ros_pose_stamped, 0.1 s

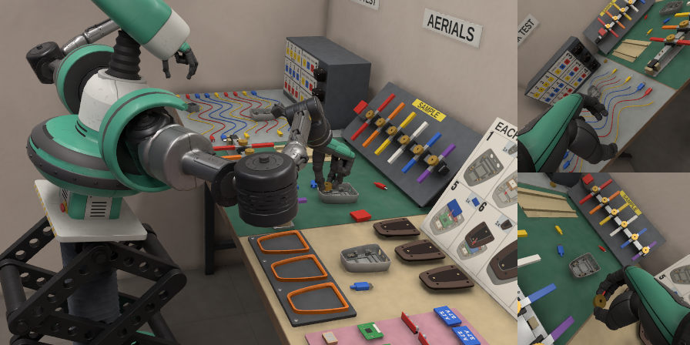R 476 -227 96, 0 -1 -100, 98 19 0, 17, tips 15 30 124, 24 62 125, 7 61 125, -10 43 56, -22 42 51. L 399 500 172, 0 1 -100, -90 43 0, 50, tips 15 -14 125, 24 -79 125, 7 -80 125, -10 -40 66, -21 -39 59. Base. Camera -244 -1181 670, 45 79 -42, 88 -48 4
right_pose: {position: {x: 0.4765, y: -0.2274, z: 0.0960}, orientation: {x: 0.637, y: 0.771, z: -0.002, w: 0.002}}
right_gripper: {position: 0.0166}
right_thumb: {thumb_x: 0.0150, thumb_y: 0.0300, thumb_z: 0.1243}
right_index: {index_x: 0.0244, index_y: 0.0624, index_z: 0.1254}
right_middle: {middle_x: 0.0065, middle_y: 0.0608, middle_z: 0.1253}
right_ring: {ring_x: -0.0102, ring_y: 0.0430, ring_z: 0.0559}
right_little: {little_x: -0.0218, little_y: 0.0419, little_z: 0.0510}
left_pose: {position: {x: 0.3988, y: 0.4995, z: 0.1725}, orientation: {x: -0.534, y: 0.845, z: 0.003, w: 0.001}}
left_gripper: {position: 0.0502}
left_thumb: {thumb_x: 0.0151, thumb_y: -0.0143, thumb_z: 0.1246}
left_index: {index_x: 0.0236, index_y: -0.0793, index_z: 0.1252}
left_middle: {middle_x: 0.0065, middle_y: -0.0797, middle_z: 0.1254}
left_ring: {ring_x: -0.0096, ring_y: -0.0402, ring_z: 0.0657}
left_little: {little_x: -0.0215, little_y: -0.0389, little_z: 0.0595}
base: {forward: 0.0000, left: 0.0000, turn_left: 0.000}

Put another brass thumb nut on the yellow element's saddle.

right_pose: {position: {x: 0.4642, y: -0.1730, z: 0.0987}, orientation: {x: 0.568, y: 0.823, z: -0.001, w: 0.002}}
right_gripper: {position: 0.0016}
right_thumb: {thumb_x: 0.0163, thumb_y: 0.0496, thumb_z: 0.1182}
right_index: {index_x: 0.0226, index_y: 0.0527, index_z: 0.1225}
right_middle: {middle_x: 0.0060, middle_y: 0.0518, middle_z: 0.1213}
right_ring: {ring_x: -0.0106, ring_y: 0.0423, ring_z: 0.0563}
right_little: {little_x: -0.0212, little_y: 0.0410, little_z: 0.0519}
left_pose: {position: {x: 0.3986, y: 0.4996, z: 0.1728}, orientation: {x: -0.534, y: 0.845, z: 0.003, w: 0.001}}
left_gripper: {position: 0.0499}
left_thumb: {thumb_x: 0.0151, thumb_y: -0.0138, thumb_z: 0.1246}
left_middle: {middle_x: 0.0066, middle_y: -0.0797, middle_z: 0.1254}
left_ring: {ring_x: -0.0097, ring_y: -0.0402, ring_z: 0.0657}
left_little: {little_x: -0.0213, little_y: -0.0389, little_z: 0.0595}
base: {forward: 0.0000, left: 0.0002, turn_left: 0.000}
